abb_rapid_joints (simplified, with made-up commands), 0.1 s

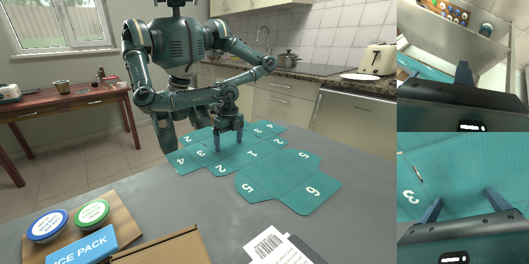R joints 50 12 -63 80 46 -96 56, 478 -33 815, 5 0 -100, 0 100 0, 100. L joints 58 37 -118 131 2 -76 122, 300 79 785, 53 -22 -82, -2 96 -27, 0. Torso joints 412. Base. Camera 948 -443 1203, -76 44 -47, 52 85 -4
T_ROB_R: MoveAbsJ [50.2,11.7,-63.1,80.4,46.5,-95.8,56.0], v10, fine, tool0;
T_ROB_R: g_MoveTo 100.1;
T_ROB_L: MoveAbsJ [58.4,37.2,-118.4,130.8,2.0,-75.7,121.9], v10, fine, tool0;
T_ROB_L: g_MoveTo 0.0;
Set_torso [412.0];
Set_base [0.0,0.0,0.0];

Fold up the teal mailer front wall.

T_ROB_R: MoveAbsJ [49.6,11.7,-63.6,79.4,45.9,-94.2,55.5], v60, fine, tool0;
T_ROB_L: MoveAbsJ [64.2,40.8,-115.6,135.8,11.5,-72.0,119.3], v300, fine, tool0;
Set_base [0.1,0.0,0.0];
